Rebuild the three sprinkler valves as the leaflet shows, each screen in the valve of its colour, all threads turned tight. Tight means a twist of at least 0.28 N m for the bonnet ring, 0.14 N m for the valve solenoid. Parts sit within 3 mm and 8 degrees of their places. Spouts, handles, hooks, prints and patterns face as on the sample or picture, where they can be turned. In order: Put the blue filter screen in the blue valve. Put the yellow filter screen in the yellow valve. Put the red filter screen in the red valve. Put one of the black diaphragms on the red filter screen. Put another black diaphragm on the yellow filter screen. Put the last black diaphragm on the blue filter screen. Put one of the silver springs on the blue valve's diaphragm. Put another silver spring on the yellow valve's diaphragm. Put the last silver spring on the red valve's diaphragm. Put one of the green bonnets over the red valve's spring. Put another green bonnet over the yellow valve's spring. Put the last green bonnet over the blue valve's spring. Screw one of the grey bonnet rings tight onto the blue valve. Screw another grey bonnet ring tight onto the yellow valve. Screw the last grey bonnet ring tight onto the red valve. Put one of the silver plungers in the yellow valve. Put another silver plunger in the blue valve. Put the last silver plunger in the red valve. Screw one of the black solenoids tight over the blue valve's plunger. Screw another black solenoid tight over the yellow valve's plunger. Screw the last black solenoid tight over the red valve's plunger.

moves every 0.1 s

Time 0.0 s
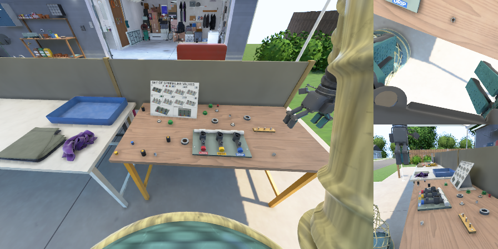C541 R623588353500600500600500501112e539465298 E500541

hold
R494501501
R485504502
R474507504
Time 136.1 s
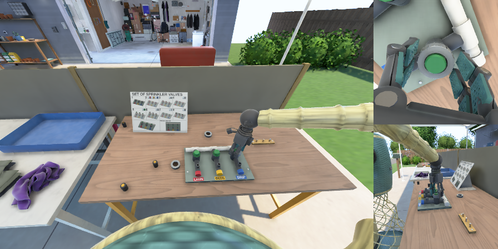C541 R571645362500600500564500577061e663543298 E500541

R499500500501448500500e502504499
R500500500500448500500
R500500499500448500500e501504500
R500500500500449500500
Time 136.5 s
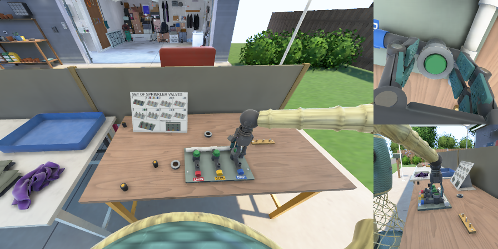C541 R571645362500600500500500600061e664544298 E500541

R500500500500449500500e501503500
R500500500500448500500
R500500500500448500500e501502499
R499499500500448500500
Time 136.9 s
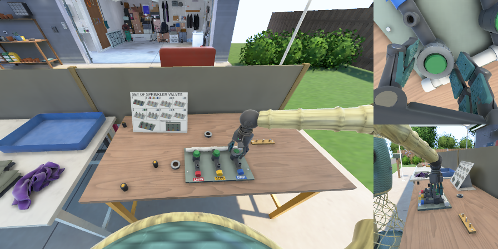C541 R571645362500600500423500563061e664545298 E500541

R499500500500448500500e503505499
R500500500500449500500
R501500499500449500500
R500499500500448500500e501502499
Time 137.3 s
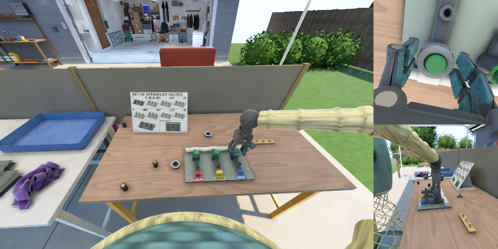C541 R571645362500600500400500490061e664546298 E500541

R499500500500448500500
R500501500500451500500e501503500
R500500500500466500500
R500500500500487500486
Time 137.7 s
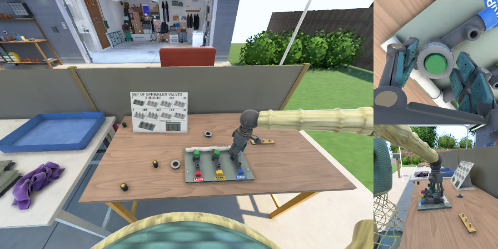C541 R571646362500600500428500430061e665547298 E500541

R499499500500515500500
R499499500500538500500e500500500
R499500499500548500500
R499500499500550500500
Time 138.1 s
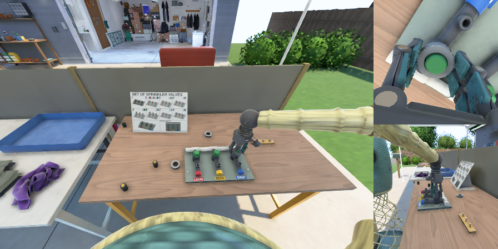C541 R571646362500600500406500467051e664547298 E500541

R499500499500543500495e500499500
R499500499500530500500
R499500499500521500500
R499500499500518500500
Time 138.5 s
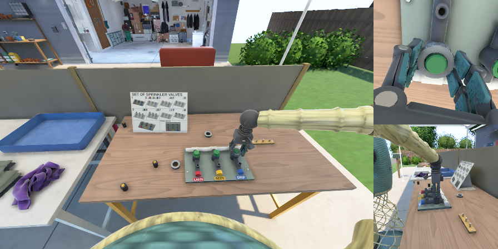C541 R571646362500600500401500516051e664546298 E500541

R499500499500517500500
R499500499500517500500
R499500499500519500500e501502499
R499500499500531500500
